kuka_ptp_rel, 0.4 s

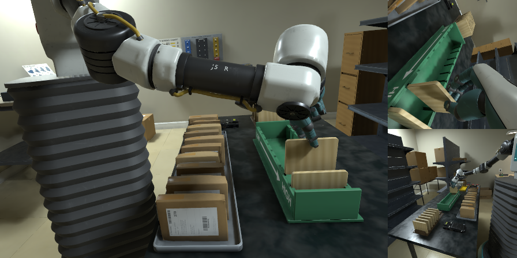R joints 8 60 50 -72 68 57, 431 -559 889, 39 -15 -91, 42 91 3, 3, tips 15 38 124, 24 56 125, 6 56 125, -11 42 56, -22 42 51. Torso joints 381. Base. Camera 39 -931 1093, 32 90 -31, 93 -36 -9

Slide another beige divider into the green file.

PTP_REL {A1 0.32, A2 -0.78, A3 -0.76, A4 -0.50, A5 -0.11, A6 -0.72}
GRIP(0.0)
